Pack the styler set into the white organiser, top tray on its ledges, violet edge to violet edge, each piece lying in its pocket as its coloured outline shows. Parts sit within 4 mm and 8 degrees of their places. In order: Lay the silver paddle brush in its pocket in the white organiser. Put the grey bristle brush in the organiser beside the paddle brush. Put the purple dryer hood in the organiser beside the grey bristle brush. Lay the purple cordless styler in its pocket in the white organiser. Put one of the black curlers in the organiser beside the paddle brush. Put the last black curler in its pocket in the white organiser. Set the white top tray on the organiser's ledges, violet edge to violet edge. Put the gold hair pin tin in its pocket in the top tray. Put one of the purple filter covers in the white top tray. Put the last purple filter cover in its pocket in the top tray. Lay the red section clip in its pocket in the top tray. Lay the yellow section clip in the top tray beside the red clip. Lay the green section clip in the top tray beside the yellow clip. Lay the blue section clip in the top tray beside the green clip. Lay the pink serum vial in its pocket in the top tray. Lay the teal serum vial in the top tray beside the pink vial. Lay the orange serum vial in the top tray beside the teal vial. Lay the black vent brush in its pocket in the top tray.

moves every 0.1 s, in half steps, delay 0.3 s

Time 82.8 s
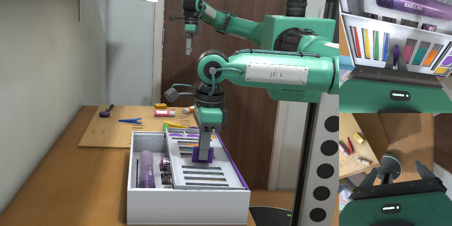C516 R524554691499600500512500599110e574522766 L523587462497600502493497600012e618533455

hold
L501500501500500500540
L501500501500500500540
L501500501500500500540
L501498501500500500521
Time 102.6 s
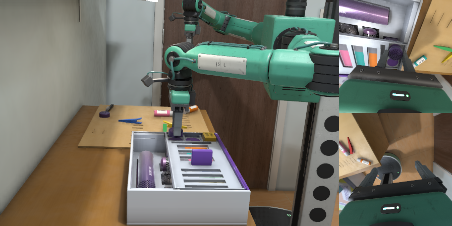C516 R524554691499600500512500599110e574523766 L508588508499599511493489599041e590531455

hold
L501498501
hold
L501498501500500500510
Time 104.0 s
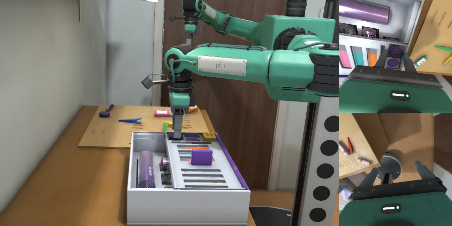C516 R524554691499600500512500599110e574523766 L508588508499599511492489599046e590531455

L430500605497486500500e376492542
L427502607496484501500e374494553
L430504607497484500500e378494563
Re501496501 L430504607497484500500e383498570
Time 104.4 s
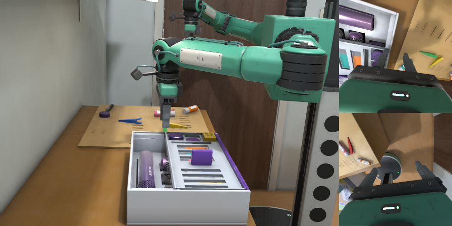C516 R524554691499600501512500599110e574523766 L498585523499600509485491598046e575531459

L430506607497484500500e387502580
L430508607497484500500e396500588
L430506605497484500500
L428504606497484500500
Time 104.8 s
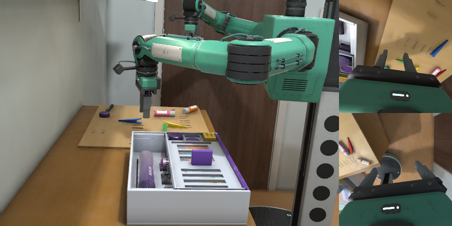C516 R524554691499600501512500599110e574523766 L481586547499600506473494596046e548530472

L428506606499484501500
L428506606499484501500
L427506605497484500500e432502620
L427506605497484500500e440502628
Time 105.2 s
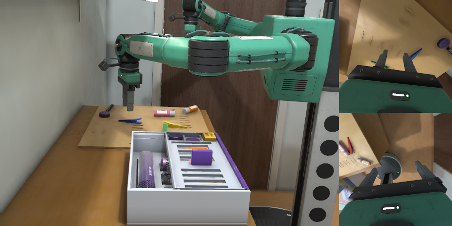C516 R524554692499600500512500599110e574522766 L466588570499600503461497592046e526530492

L430506602499486501500e450504630
L437506592499486501500e461506627
L452502570499490501500
L468502544499494501500
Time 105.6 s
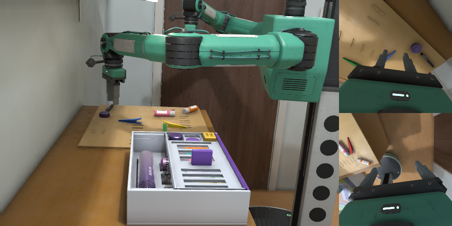C516 R524554692499600500512500599110e574522766 L449590594500600501450499587046e512531518

L485502519499496501500
hold
hold
L501498496
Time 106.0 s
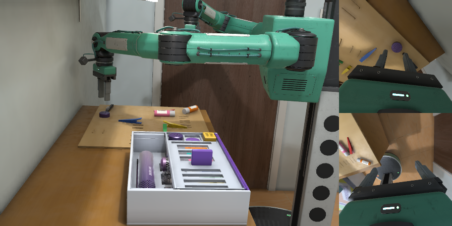C516 R524554692499600500512500599110e574522766 L440591608501600500444501583046e506531540

hold
hold
hold
hold
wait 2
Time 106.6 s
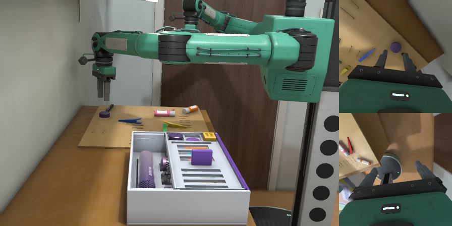C516 R524554692499600500512500599110e574522766 L440591608500600500444500583046e506532542

L501498496
L501498493
hold
hold
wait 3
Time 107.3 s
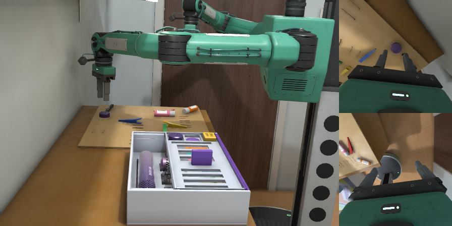C516 R524554692499600500512500599110e574522766 L440591607500600500444500583046e506532541

hold
L506518506501500501514
L509538511
L507554507
L504558501
L501550499
L501534499
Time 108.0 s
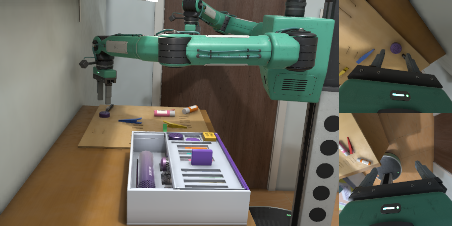C516 R524554692499600500512500599110e574523766 L440595608500600500444500583060e506534542

L504516499
L504504499
hold
L501498499
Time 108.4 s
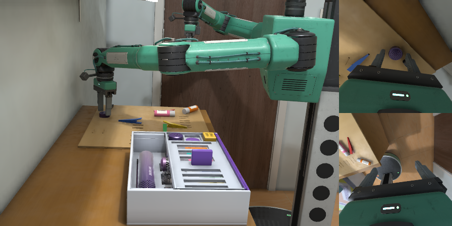C516 R524554692499600500512500599110e574522766 L440605609500600500444500583060e506540543

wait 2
L501498499500500500479
Le497498511
hold
L503496497500500500496
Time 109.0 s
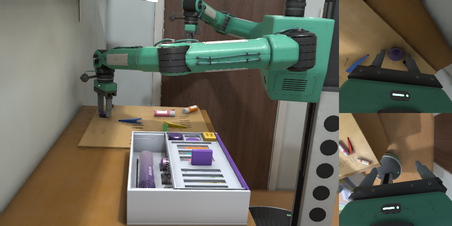C516 R524554692499600500512500599110e574522766 L440607609500600500444500583060e506541543

L504498499
hold
L501494499
L504474496
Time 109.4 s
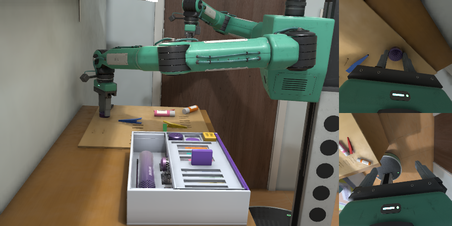C516 R524554692499600500512500599110e574522766 L440607609500600500444500583041e506540543

L510454487
L536448457503506500500
L561456422503512500500e521474392
L576468404503514500500e533480376
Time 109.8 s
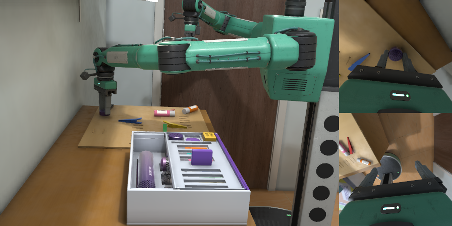C516 R524554692499600500512500599110e574522766 L441603609500600500444500583041e506539542

L583476397503514500500e546486372
L584482395503516500500e554488374
L584482395501516499500
L584478395501516499500
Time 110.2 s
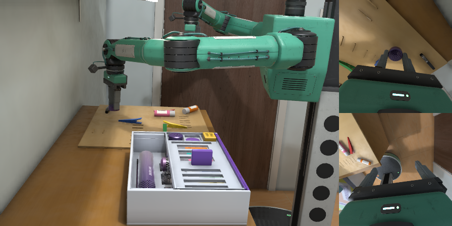C516 R524554692499600500512500599110e574522766 L454595592498600502451498587041e511533521

L586480397504516499500
L586480397504516499500
L584480395503514500500
L584480395503514500500e603494413
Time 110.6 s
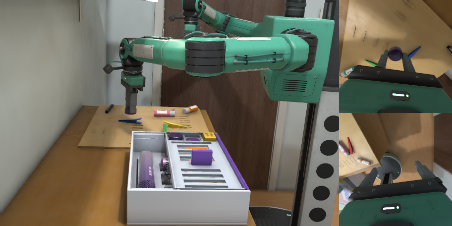C516 R524554692499600500512500599110e574523766 L472591570498600504462496592041e525531495

L584480398501516499500e610490423
L586480397501516499500
L584482398503516500500
L583480397503516500500
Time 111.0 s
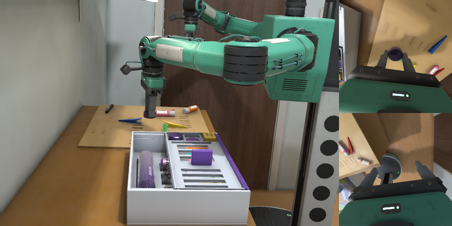C516 R524554691499600500512500599110e574522766 L490587547498600507472493596041e546531473

L584480395501516499500
L582484401501514499500
L575492411501514499500
L550514440501510499500
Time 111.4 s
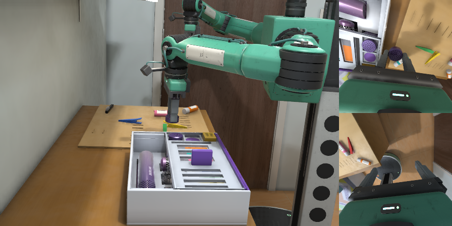C516 R524554691499600500512500599110e574523766 L505583528498600509483491598041e575531459

L525532474
L507524493
hold
L501498501
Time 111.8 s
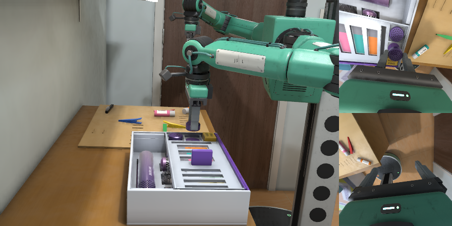C516 R525554691499600500512500599110e574523766 L521584509499599511493489599041e599532454

hold
hold
hold
hold
